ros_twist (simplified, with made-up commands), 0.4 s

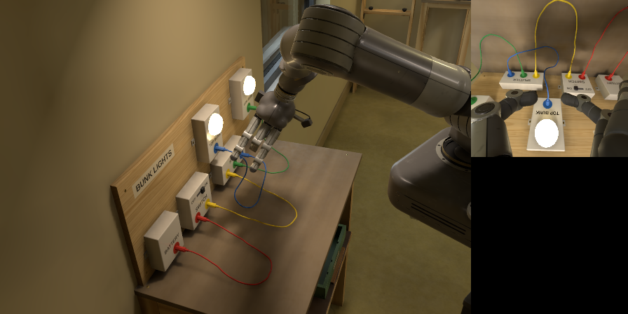R 595 134 246, 40 20 -90, -45 89 0, 40, tips 0 -33 158, 30 125 157, 0 30 160, -30 125 157. Camera -273 885 976, 66 -50 -56, -64 -76 -7

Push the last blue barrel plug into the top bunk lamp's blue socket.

twist: {linear: {x: -0.023, y: -0.014, z: 0.008}, angular: {x: -0.02, y: 0.03, z: 0.00}}
gripper: {position: 0.040}
thumb: {thumb_x: 0.000, thumb_y: 0.000, thumb_z: 0.000}
index: {index_x: 0.000, index_y: 0.000, index_z: 0.000}
middle: {middle_x: 0.000, middle_y: 0.000, middle_z: 0.000}
ring: {ring_x: 0.000, ring_y: 0.000, ring_z: 0.000}
